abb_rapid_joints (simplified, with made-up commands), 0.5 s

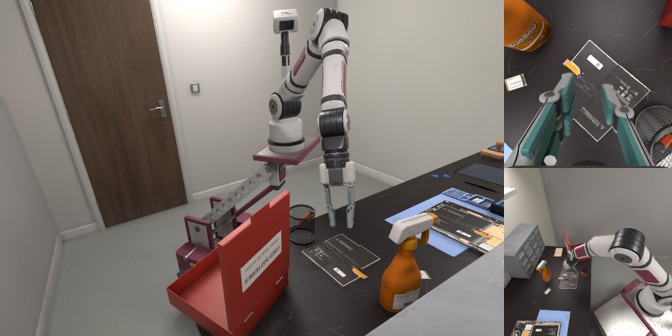R joints 34 42 -27 102 42 24 -5, 562 -497 997, 18 -29 -94, -98 -14 -15, 30. Torso joints 493. Camera 681 -1132 1413, -47 80 -38, 88 48 -8
MoveAbsJ [34.2,41.7,-27.1,102.2,41.6,23.8,-5.2], v10, fine, tool0;
g_MoveTo 29.8;
Set_torso [493.1];

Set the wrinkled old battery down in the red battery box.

MoveAbsJ [33.0,47.8,-25.5,102.2,40.9,17.8,-6.5], v150, fine, tool0;
